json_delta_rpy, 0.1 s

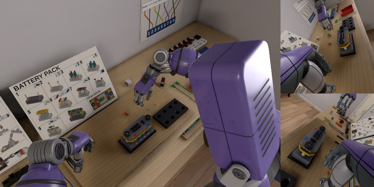R 552 -161 124, -1 0 -100, 2 100 0, 30, tips 15 24 124, 24 69 126, 6 69 125, -10 40 66. L 487 207 184, 0 -1 -100, -46 89 -1, 27, tips 15 -26 125, 24 -68 125, 7 -68 126, -10 -41 66. Base. Camera 108 333 889, 47 -49 -73, -70 -71 3

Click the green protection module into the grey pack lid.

{"right": {"position": {"x": 6.0, "y": -4.6, "z": -3.3}, "rotation": {"roll": -0.2, "pitch": 0.0, "yaw": -4.4}}}
